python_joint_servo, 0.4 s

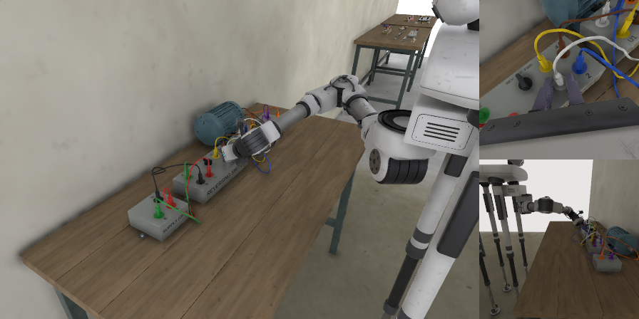R joints 59 99 -101 129 -140 89 107, 761 -61 77, 67 -39 -63, -50 -86 0, 24. Torso joints 593. Base. Camera 229 742 646, 44 -73 -52, -86 -52 0
arm.servo_j([1.027, 1.730, -1.758, 2.252, -2.441, 1.545, 1.863])
arm.gripper.move(0.024)
torso.move(0.593)
base.move(0.000, 0.000, 0.000)

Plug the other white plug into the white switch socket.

arm.servo_j([1.037, 1.791, -1.656, 2.366, -2.330, 1.638, 1.904])
torso.move(0.592)
